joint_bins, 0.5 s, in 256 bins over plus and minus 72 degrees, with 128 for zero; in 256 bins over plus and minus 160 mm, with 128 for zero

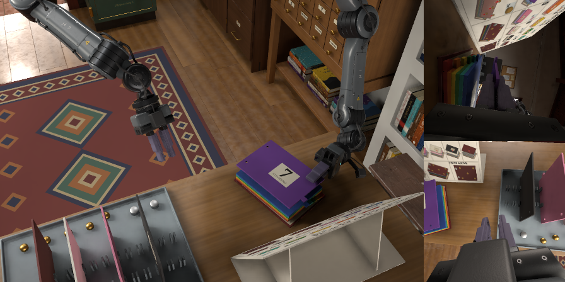R joints 45 55 -74 111 -29 -35 77, 519 -171 223, 57 31 -76, 55 -83 7, 19. L joints 15 31 -57 45 20 56 -44, 503 232 73, 70 -72 1, -1 0 100, 9. Torso joints 641. Base. Camera 1271 -58 1081, -68 1 -73, 3 100 -2

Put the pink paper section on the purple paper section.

122 136 131 107 148 151 121 52 130 123 129 119 127 133 127 0 128 128 128 128
